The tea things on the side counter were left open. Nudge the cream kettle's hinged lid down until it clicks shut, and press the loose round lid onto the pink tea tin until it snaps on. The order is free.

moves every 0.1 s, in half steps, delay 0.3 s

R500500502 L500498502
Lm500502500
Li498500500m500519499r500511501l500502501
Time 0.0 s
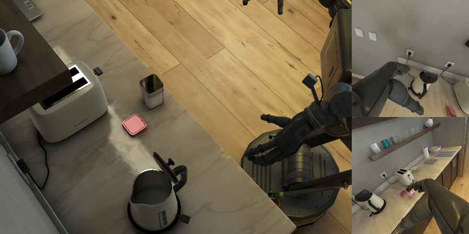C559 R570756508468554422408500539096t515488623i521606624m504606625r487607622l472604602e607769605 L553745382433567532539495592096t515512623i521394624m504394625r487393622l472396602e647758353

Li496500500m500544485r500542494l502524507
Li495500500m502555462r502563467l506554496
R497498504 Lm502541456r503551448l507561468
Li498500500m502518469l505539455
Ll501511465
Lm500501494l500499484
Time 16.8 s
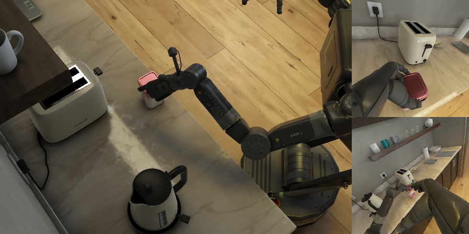C559 R570756509468554422408501539096t515488623i521606624m504606625r487607622l472604602e607769605 L477828482471573562584488553052t515499625i515409626m506455563r490458556l478459551e568821417

L505498507491500502500
L503498505489500504500
L502500502487500503500
L502502500487500503500
L504504501487500501500
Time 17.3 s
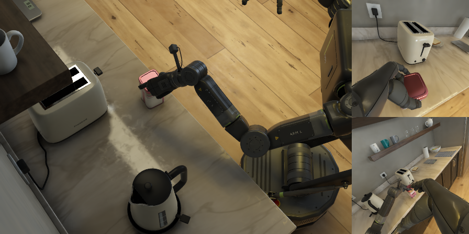C559 R570756509468554422408501539096t515488623i521606624m504606625r487607622l472604602e607769605 L478828485471575559584491554052t515499625i515409626m506455563r490458556l478459551e567821419

L502506498487500501500
L502508498
L502508498498500502500
hold
hold
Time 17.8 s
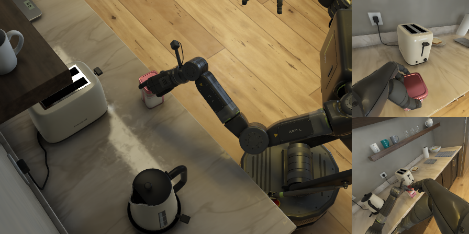C559 R570756509468554422408501539096t515488623i521606624m504606625r487607622l472604602e607769605 L478830485469581550584499554052t515499625i515409626m506455563r490458556l478459551e567820421

hold
L500502498
L500508498
L502512498
L502512498
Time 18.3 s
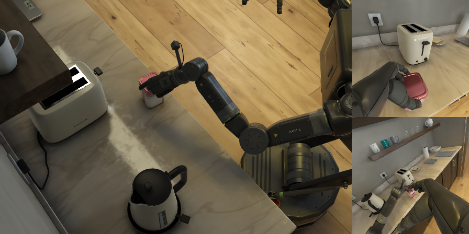C559 R570756509468554422408501539096t515488623i521606624m504606625r487607622l472604602e608769605 L478831485468581549584500554052t515499625i515409626m506455563r490458556l478459551e567820421

L502516498
L502520498t500465498r500499500
L502526498
L500530500
L500534500
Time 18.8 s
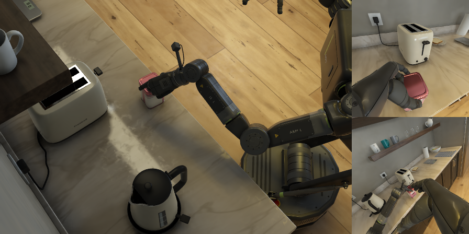C559 R570756509468554422408501539096t515488623i521606624m504606625r487607622l472604602e607769605 L478833485468581549584501554052t516499625i516409626m506455563r490457556l478459551e568821421

L500536500t500465498
R496500499
hold
hold
L500524502t499482501i500518500
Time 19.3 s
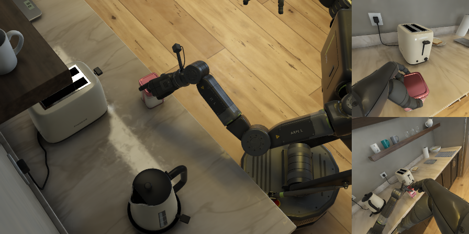C559 R571756509468554422408500539096t515488623i521606624m504606625r487607622l472604602e607769605 L478833484467580550584501554052t518499625i517409626m506455563r490457556l478459551e568822421

L500512502t499500500i500500501
L500500502t500501500i500499500
L500490502t500501500i500499500
L500488502t500501500i500499500
L502490500t500502500i500498500
Lt499508499i499491499m500501504r500502503l500500502
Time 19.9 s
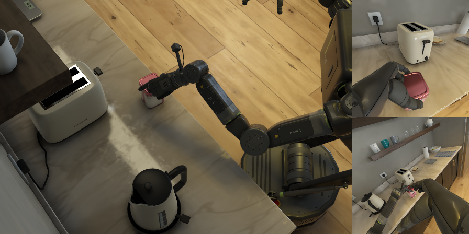C559 R570757509468554422408501539096t515488623i521606624m504606625r487607622l472604602e607770605 L478833485469581549584500554056t518502625i517407626m506455563r490457556l478459551e567822421

L502494498t498509499m500502507l500501503
L500478498t498505499i499494499m500502507r500502507l501502506e495484497
L505458497t498500500m500500506r500500504l500501504
L516440493502500500500t499499500i499499500m500499504r500500503
L531436488504500503500t499500500m500499503r500500502l500500502
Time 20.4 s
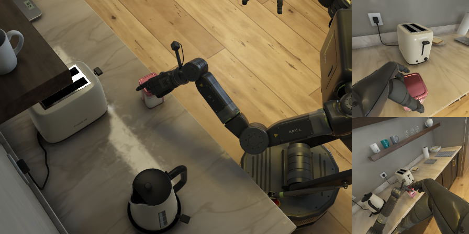C559 R570756509468554422408501539096t515488623i521606624m504606625r487607622l472604602e607769605 L478831485469581549584500554068t517511624i516397625m506457569r490459560l478460554e567820421

L554444479507500506500
L573460473509500506500m500500501r500500502
L575472473507500504500r500500502l500500501e519520451
L566476477507500504500l500500501e515514456
L553480481505502503500r500501501
